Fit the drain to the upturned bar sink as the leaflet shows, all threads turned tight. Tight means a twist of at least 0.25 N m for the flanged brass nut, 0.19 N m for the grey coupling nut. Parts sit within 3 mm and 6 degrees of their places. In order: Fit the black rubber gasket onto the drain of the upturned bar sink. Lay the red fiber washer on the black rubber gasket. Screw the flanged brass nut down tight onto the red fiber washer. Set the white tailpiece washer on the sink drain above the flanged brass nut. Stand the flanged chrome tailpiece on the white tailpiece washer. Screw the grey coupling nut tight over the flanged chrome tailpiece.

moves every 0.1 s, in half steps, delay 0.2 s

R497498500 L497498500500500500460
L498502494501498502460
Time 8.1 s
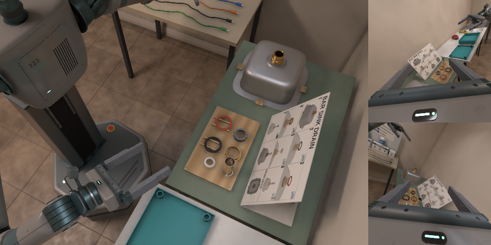C560 R470704342579514559559459430128e350747292 L519692487531529409405516472128e447739560

L498510483503496503467
L503526460507490508500
L507546435512484511500
L513564412517478517500
L514578395520474520500
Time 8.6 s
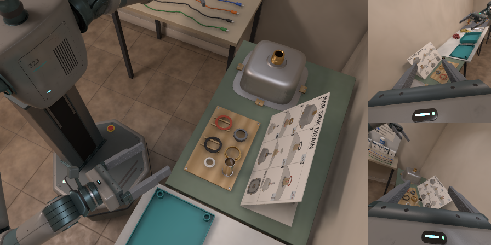C560 R470704342579514559559459430128e350747292 L520696482534532412406513469084e446739560

L515584383521472524500
L514588379521470524500
L514588376521468524500
L514590376523468523500
L510578393520472520500
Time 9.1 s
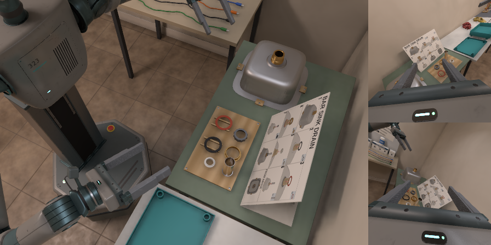C560 R470704342580514559559459430128e350747292 L524712461543550424412505453084e452730564

L507560417516480515500
L504544441511484512500e574382496
L503534452509488511500e568376493
L501530456508488509500e567352489
L503530458508490509500
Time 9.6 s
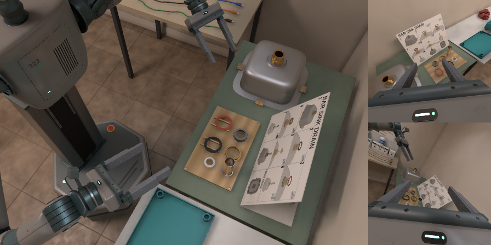C560 R470704342579514559559459430128e350747292 L526725444547562437419501441084e469707564

L505528466507488508500
L502526469507490508500e559258446
L501524470507492508500e556292430
L498524467507494508500e557338416
L497526466507494508500e555386414
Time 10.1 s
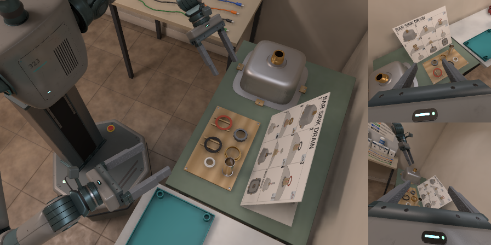C560 R470704342580514559559459430128e350747292 L528730437548568444424500435084e481669557

L499524466507492508500e554414416
L499524466507492508500e551430415
L503532455508488509500e562436392
L504546438512484514500
L505560418515480517500
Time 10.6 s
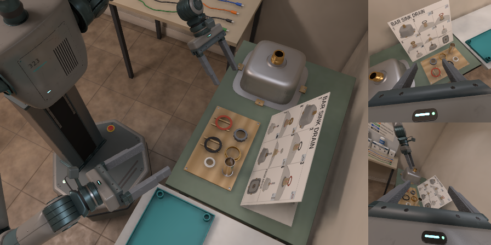C560 R470704342580514559559459430128e350746292 L528735431547573450428499431084e491650541

L506572401518476521500
L505576397518476521500
L505566408516478518500e560490317
L500550428512482514500e540502361
L499532453508488509500
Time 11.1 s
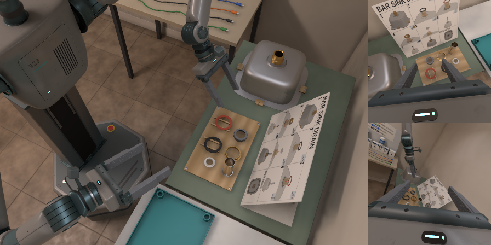C560 R470704342580514559559460430128e350746292 L530749414544583466439500421084e506642505

L499518474
hold
hold
hold
L498498501500500500500
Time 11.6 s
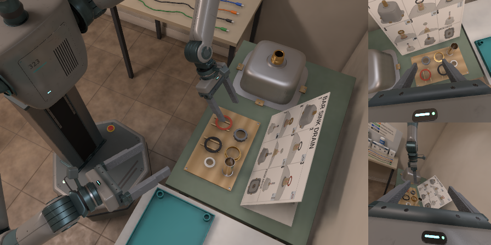C560 R470704342579514559559459430128e350747292 L530753407542586471443500418084e509642494

hold
hold
hold
hold
hold
L497496503
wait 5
L500498506 B499500498
L502498511500498500500 B499500496
L505498517500496500500 B498500493
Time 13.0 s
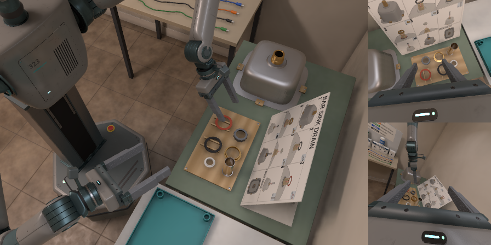C560 R470704342579514559559459430128e350747292 L530753408542586471443500418084e509642494

L506496522 B498501491
L508498527500494500500 B497501489
L511498533500494500500 B497501487
L513500539500492500500 B496500486
L514498541500492500500 B496501484
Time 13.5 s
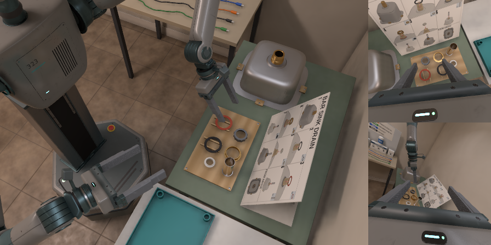C560 R467704340581514557557459428128e344747293 L530753407542586471443500418084e510643494

L515498545500490500500 B495501482
L518498551500490500500 B495501480
L520498557500488500500 B494501479
L520498559500488500500 B494501478
L522498561500488500500 B494501477
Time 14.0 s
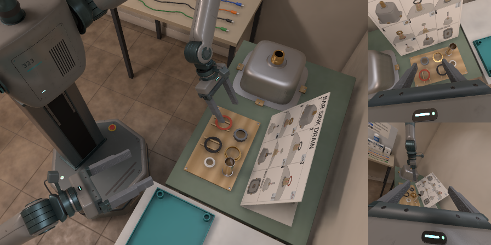C560 R459704336584514552553459425128e335747296 L530753406541586471442500418084e510644494

L523498562500488500500 B494501476
L524498564502486499500e491506553 B493502475
L524498567502486499500e490508552 B493502475
L524498570502486499500e489510555 B493502475
L524498570500486500500e489514560 B493501475
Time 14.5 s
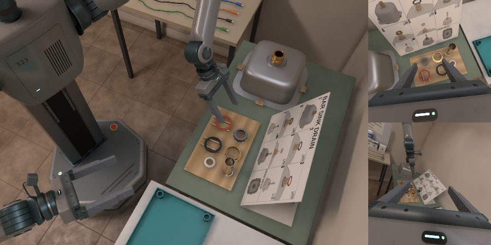C560 R447704330589514544546459421128e318747302 L530753406541586470442500419084e512646496

L525500568500486500500e489516563 B493501474
L524498567500486500500 B494501475
L523498565500486500500 B494501476
L523498565500486500500 B494501476
L523498562500486500500 B494502477
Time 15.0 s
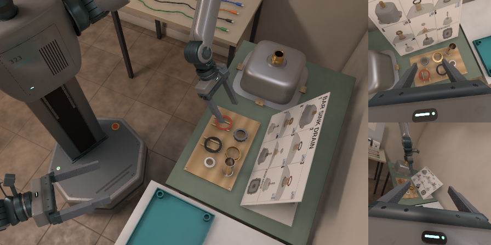C560 R435704325592514536538459417128e304747309 L530753406541586470442500419084e512649498

L522498561500488500500 B494502478
L522500558502488499500 B494501480
L518500554500490500500 B494501480
L515498548502490499500 B495501482
L515498545500490500500 B496501484
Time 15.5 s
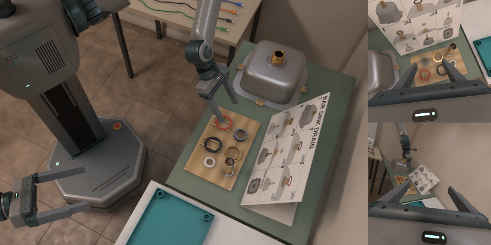C560 R424704322595514529532459414128e292747317 L530753407541586471442500418084e513655501

L514498541500492500500 B497500486
L513498536500492500500 B497501488
L509498532 B497501489
L507498526502494499500 B497501492
L506498522 B498500494
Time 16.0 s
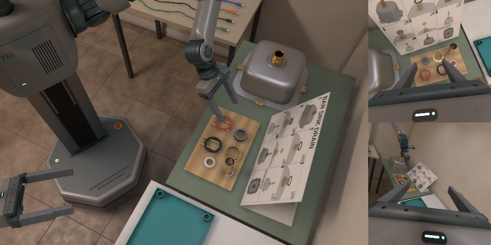C560 R416704321596514524527459413128e285747322 L530753407541586471443500418084e513661505

L503496513 B499500496
hold
hold
hold
hold
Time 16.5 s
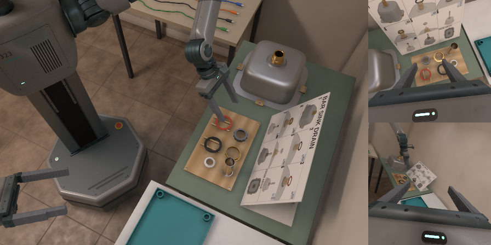C560 R414704320597514522526459412128e283747323 L530753408542586471443500418084e513663506

L497498503
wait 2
R497500500 L498500501
R498510501e503512500 L498508501e500506494
R497524503e503526500 L498522501e500522494
R497542503e503544500 L498540501e500538494
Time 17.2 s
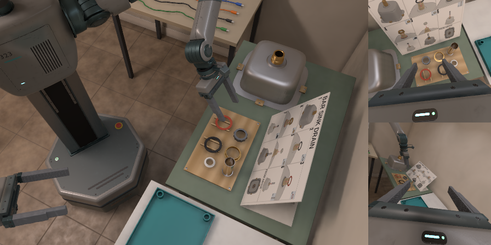C560 R414704320597514522526459412128e283747323 L530753408542586472443500418084e513664506

R498556501e500556503 L498556501e502550493
R497564500e500562506 L498564501e503554492
R497564500e500560506 L498562501e503554492
R496556501e501558502 L497554500e502550493
R497556503e500558500 L496554501e500552494
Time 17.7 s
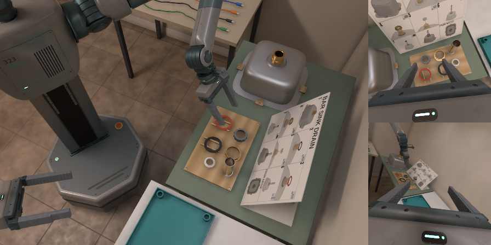C560 R414714320597514522526459412128e283756324 L531762408542586472443501418084e513673505

R497556503e502558499 L496556501e500554494
R498558501e502558499 L497556503e502556496
R497556500e502558499 L498554501e502554496
R497556500e503558500 L498554501e502554496
R497554500e503558500 L498554501e502552496
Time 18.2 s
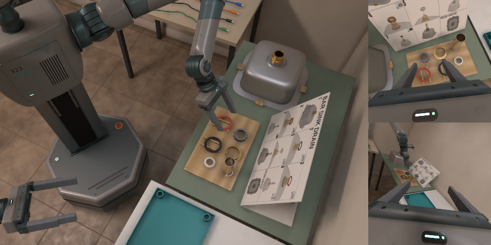C560 R414725320597514522526459412128e283768324 L530774408542586472443500418084e513684505

R498554501e503556500 L498554501e502552496
R498550501e503554497 L498550501e502550496
R498546501e503552495 L498544501e499550498
R497534503e506542492 L498532501e498544501
hold
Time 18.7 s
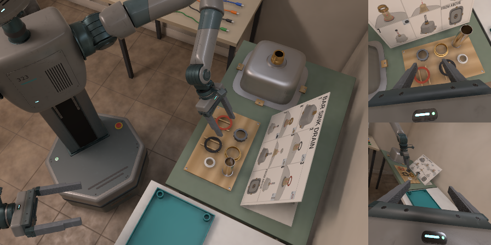C560 R414736320597514522526459412128e283778324 L530784408542586472443500418084e513694505

hold
R497500500
hold
hold
hold
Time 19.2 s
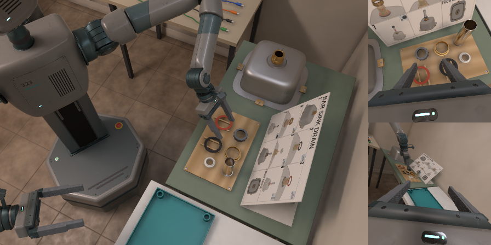C560 R414739320597514522526459412128e284781323 L530788408542586472443500418084e513698506

L489500494
L479502482501498502500
L460506461503496503500
L444510442502494506500
L437512438502494506500
L441512445
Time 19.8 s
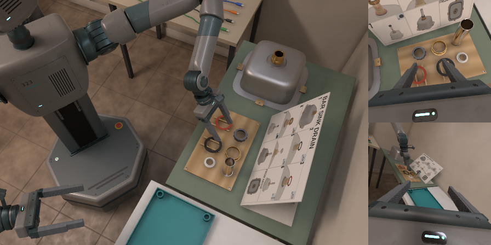C560 R414739320597514522526459412128e284781323 L526788403541587473445501417084e515691496

L457508460501498504500
L472504477
L485502489
hold
hold
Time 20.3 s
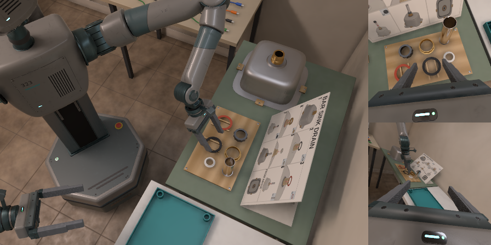C560 R414739320597514522526459412128e283781323 L519790396540588475446500416084e516686481

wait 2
L499508498500496500500
L499518498500494500500
L499530498500494500500
L499536498
L499530498
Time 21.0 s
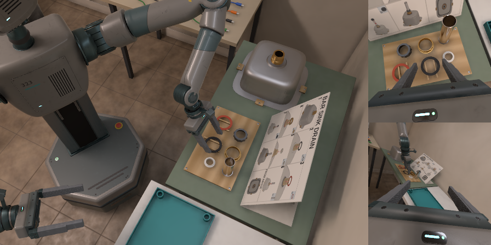C560 R414739320597514522526459412128e283781323 L518793395540588476448500415084e517687478

L498522501
hold
L498504501
hold
L498498501500498500461
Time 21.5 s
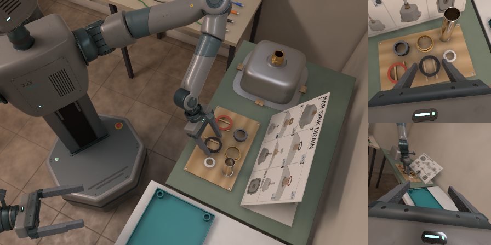C560 R414739320597514522526459412128e283781323 L518797395540588476449500414084e517689476

L498498501
hold
hold
hold
hold
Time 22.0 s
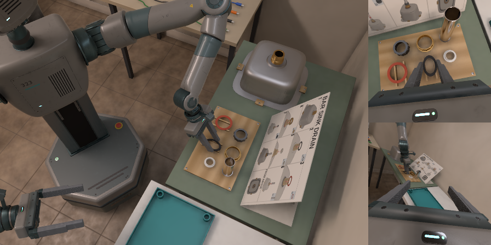C560 R414739320597514522526459412128e283781323 L518797395540588476449500414046e517689476

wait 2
L498486501
L500472503
L506446510
L518424524500496500500
L539416548499490498500
L559416573499484498500
L575424594500480500500e474532637
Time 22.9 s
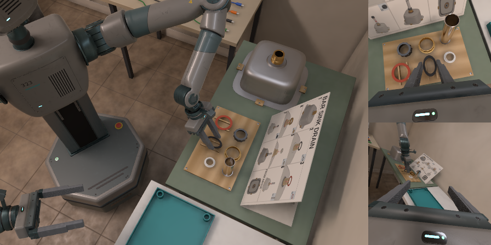C560 R414739320597514522526459412128e283781323 L520790397540588477450500413046e516686484

L581430602500478500500e472562641
L580436600502478499500e476600630
L576440596502480499500e478652618
L576442596502480499500e481692588
L579442599502478499500e478694559
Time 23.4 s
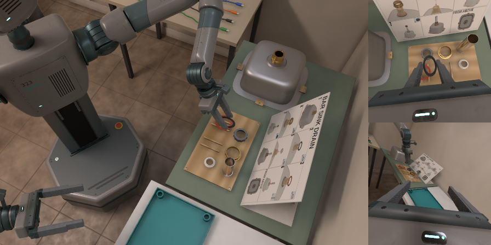C560 R414739320597514522526459412128e284781323 L534775414543588481461499408046e511701512

L582440606503476500500e476666537
L585436612503476500500e476622527
L586434616503476500500
L586434616502476499500
L589436616503474497500
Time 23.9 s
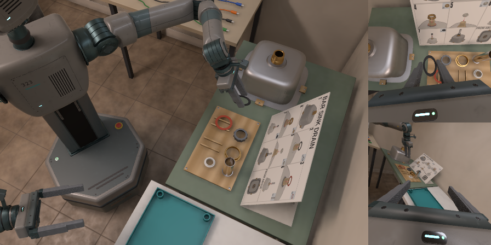C560 R414739320597514522526459412128e284782323 L550764432544589487474499404046e506733520

L590440615503474497500
L590448618503474497500
L593458621502474499500
L594470622502474499500
L595480624502474499500
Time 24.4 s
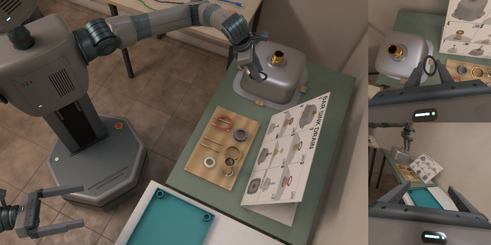C560 R414739320597514522526459412128e284782323 L567753453546589494488499401046e504739522

L593488618503476497500
L586494611503478497500
L569504591503482497500
L550516566
L528520542503492497500
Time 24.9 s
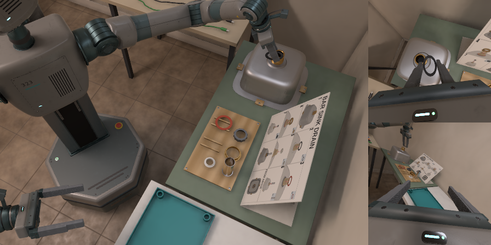C560 R414739320597514522526459412128e284782323 L584751475546589501503499400046e503740522

L514518522
L504510510
hold
hold
L498498501
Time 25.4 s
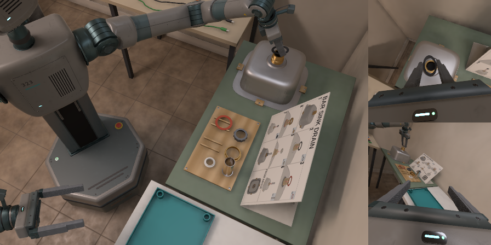C560 R414739320597514522526459412128e284782323 L589755481546589504508500400046e503742523

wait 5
L496496501
L494496500
hold
hold
hold
hold
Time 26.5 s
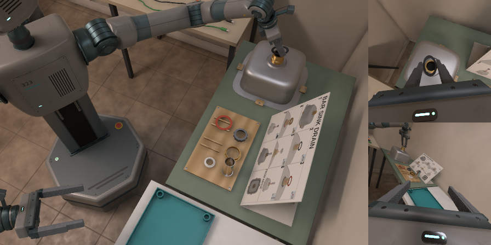C560 R414739320597514522526459412128e284782323 L589755481546588504508500400046e503742523

L496504498
L496510495
L495512494
L496510495
L496506498
hold
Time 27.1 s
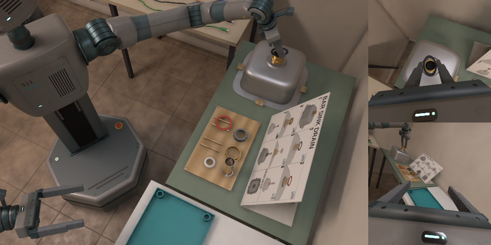C560 R414739320597514522526459412128e284782323 L589757480546589504508500400046e502743523

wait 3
L498498501
hold
L498500501
L497500500500500500504
hold
L497500500500500500506
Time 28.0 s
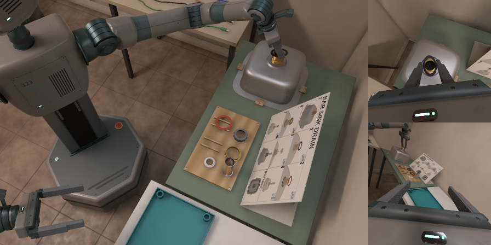C560 R414739320597514522526459412128e284782323 L589758480546589504508500400049e502744523

L497500500
L498502501499500498505
L498504501
L497502500500500500504
L497502500
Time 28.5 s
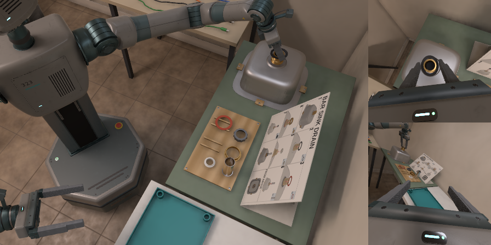C560 R414739320597514522526459412128e284782323 L589758480546588504508500400062e502744523

L496500501500500500504
hold
hold
hold
hold
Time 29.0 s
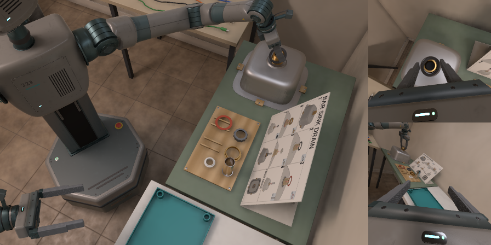C560 R414739320597514522526459412128e284782323 L589759480546588504508500400070e502745523

hold
hold
hold
L498498501500500500489
L501506502e500494503
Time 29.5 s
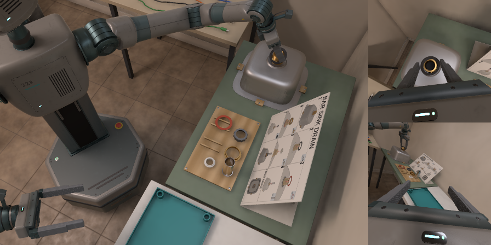C560 R414739320597514522526459412128e284782323 L589759480546588504508500400070e502745523

L506514498
L505524496
L503534497
L502538496
L502538496
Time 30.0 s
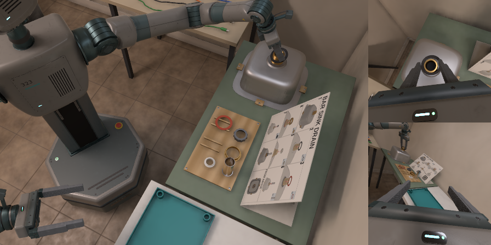C560 R414739321597514522526459412128e284781323 L589761481546588505508501400059e501745524

L499528496
L499524496
L499524496
L499530496
L499534496
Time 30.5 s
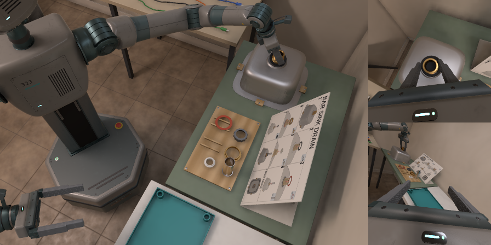C560 R414739321597514522526459412128e284781323 L590766481547588505508501400059e500747524

L499536496
L499536496
hold
hold
L499534496
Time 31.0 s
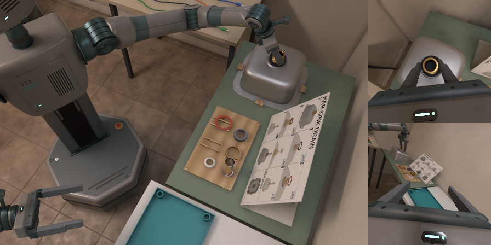C560 R413739320597514522526459412128e284782323 L590766481548587504509500400059e499749524

L499536496
L500538494
hold
L500538494
hold
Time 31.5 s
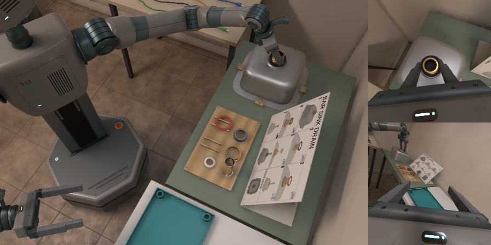C560 R413739320597514522526459412128e284782323 L590767481549587504509500400059e499749524

hold
L500542494
L500546494
L500550494
L500550494
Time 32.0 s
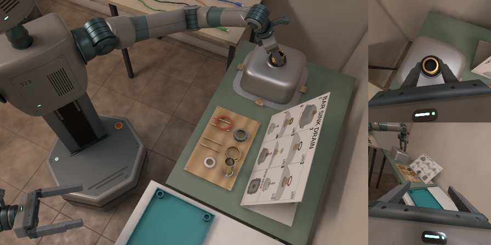C560 R413739320597513522526459412128e284782323 L590767481549587504509499400059e499750524

hold
hold
hold
L500542494
L500528494502502509526
L500504494
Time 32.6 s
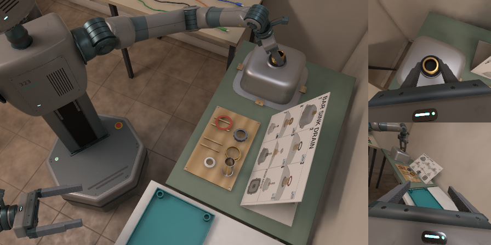C560 R413739321597513522525459412128e284782323 L590767481550587503509499400058e499750524

L501474492
L503426495
L496400501
L493408504
L494430502
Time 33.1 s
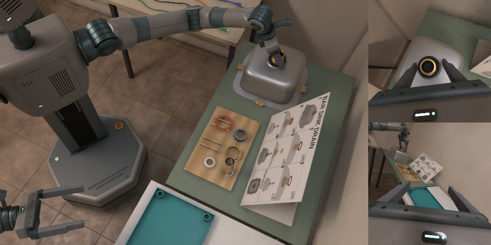C560 R414739320597514522526460412128e284781323 L591764479546589504508500400084e502745523

L498456501
L498474501
hold
hold
hold
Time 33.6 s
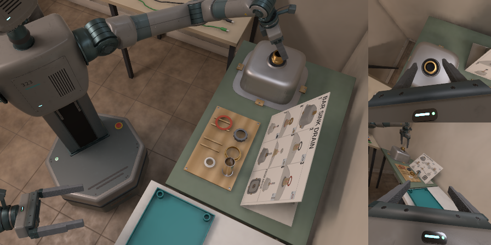C560 R414739320597514522526459412128e284781323 L590753480546589504508500400084e503739523

hold
hold
L497508497500500500474
L498518494
L498530494
L498534494
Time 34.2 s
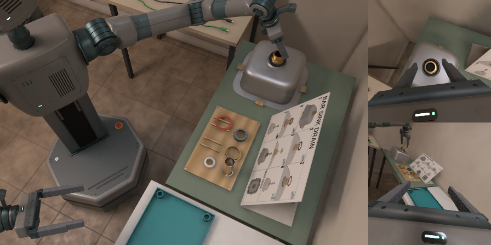C560 R414739320597514522526459412128e284781323 L590753480546589504508500400059e503739523

L497536497
L496532498
L497526500
L497518500
L497512503
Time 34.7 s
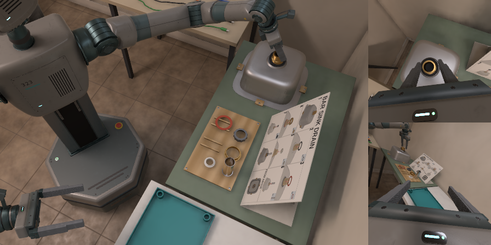C560 R414739320597514522526459412128e284781323 L590760479546589504508500400058e502743523

L497510503
L497506505
L497504505
L497506505
L497508505
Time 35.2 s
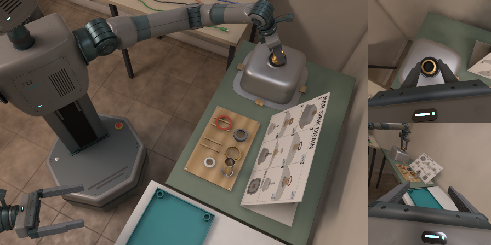C560 R414739320597514522526459412128e283781323 L590762480546589504508500400058e501745523

L497510505
L497508505
hold
L497504503
hold
